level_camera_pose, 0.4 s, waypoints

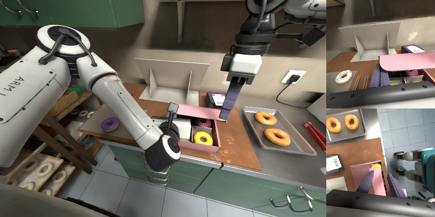R 199 234 254, 5 100 -7, -53 -4 -85, 50. L 44 330 348, 17 38 91, 98 -5 -17, 2. Base. Head 16 42. Camera 481, 0 67 74, 100 0 0
R550559314505600493447496415050 L511582337517538591598495483002 B500500500 E500500

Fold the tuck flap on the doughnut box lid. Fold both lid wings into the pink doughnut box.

R536562327498600492477492403050 L511583337517539590598495483000 E499500
